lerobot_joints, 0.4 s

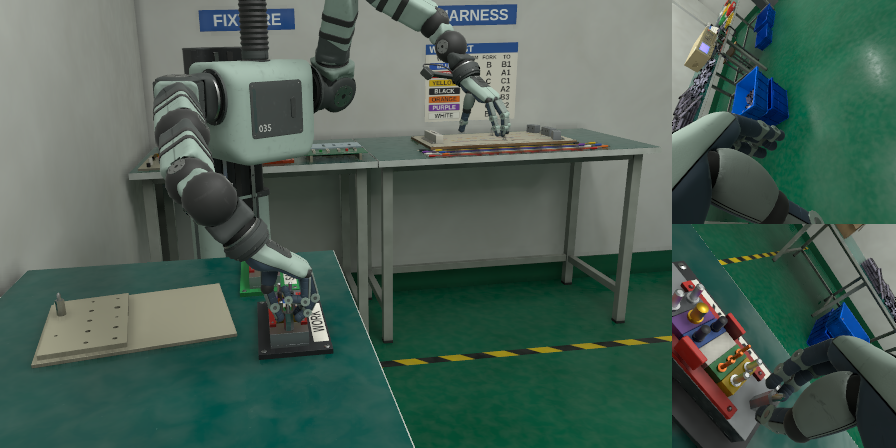R joints 87 30 34 15 -14 -73 -79, 642 -364 57, 0 0 -100, 48 87 0, 14, tips 12 26 105, 20 52 105, 5 52 105, -8 34 56. L joints 157 -15 -38 121 -40 -6 -5, 482 289 235, 0 0 -100, -100 0 0, 81, tips 13 10 103, 18 -89 104, 3 -89 105, -11 -90 102. Torso joints 687. Base. Camera 1299 -836 416, -73 63 -27, 66 75 -3
{"right_j1.pos": 87.0, "right_j2.pos": 30.0, "right_j3.pos": 34.3, "right_j4.pos": 15.4, "right_j5.pos": -13.9, "right_j6.pos": -72.5, "right_j7.pos": -79.1, "right_grip.pos": 17, "right_thumb_x.pos": 12.2, "right_thumb_y.pos": 26.2, "right_thumb_z.pos": 104.7, "right_index_x.pos": 20.4, "right_index_y.pos": 52.5, "right_index_z.pos": 105.0, "right_middle_x.pos": 4.9, "right_middle_y.pos": 52.2, "right_middle_z.pos": 105.2, "right_ring_x.pos": -8.3, "right_ring_y.pos": 33.6, "right_ring_z.pos": 55.6, "left_j1.pos": 157.1, "left_j2.pos": -14.6, "left_j3.pos": -38.5, "left_j4.pos": 120.8, "left_j5.pos": -39.9, "left_j6.pos": -6.2, "left_j7.pos": -5.3, "left_grip.pos": 100, "left_thumb_x.pos": 12.6, "left_thumb_y.pos": 10.3, "left_thumb_z.pos": 103.3, "left_index_x.pos": 17.7, "left_index_y.pos": -89.0, "left_index_z.pos": 104.3, "left_middle_x.pos": 3.4, "left_middle_y.pos": -89.5, "left_middle_z.pos": 105.3, "left_ring_x.pos": -10.5, "left_ring_y.pos": -90.1, "left_ring_z.pos": 102.1, "t1.pos": 686.7, "forward.pos": 0.0, "left.pos": 0.0, "turn_left.pos": 0.0}

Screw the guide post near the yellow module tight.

{"right_j1.pos": 91.1, "right_j2.pos": 32.2, "right_j3.pos": 29.3, "right_j4.pos": 23.6, "right_j5.pos": -17.8, "right_j6.pos": -66.5, "right_j7.pos": -74.0, "right_grip.pos": 3, "right_thumb_x.pos": 13.1, "right_thumb_y.pos": 29.6, "right_thumb_z.pos": 104.8, "right_index_x.pos": 20.4, "right_index_y.pos": 44.3, "right_index_z.pos": 104.7, "right_middle_x.pos": 4.8, "right_middle_y.pos": 43.2, "right_middle_z.pos": 104.8, "right_ring_x.pos": -8.2, "right_ring_y.pos": 33.6, "right_ring_z.pos": 55.7, "left_j1.pos": 157.1, "left_j2.pos": -14.6, "left_j3.pos": -38.5, "left_j4.pos": 120.8, "left_j5.pos": -39.9, "left_j6.pos": -6.3, "left_j7.pos": -5.3, "left_grip.pos": 100, "left_thumb_x.pos": 12.6, "left_thumb_y.pos": 10.3, "left_thumb_z.pos": 103.3, "left_index_x.pos": 17.7, "left_index_y.pos": -89.0, "left_index_z.pos": 104.3, "left_middle_x.pos": 3.4, "left_middle_y.pos": -89.5, "left_middle_z.pos": 105.3, "left_ring_x.pos": -10.5, "left_ring_y.pos": -90.1, "left_ring_z.pos": 102.1, "t1.pos": 686.6, "forward.pos": 0.0, "left.pos": 0.0, "turn_left.pos": 0.0}
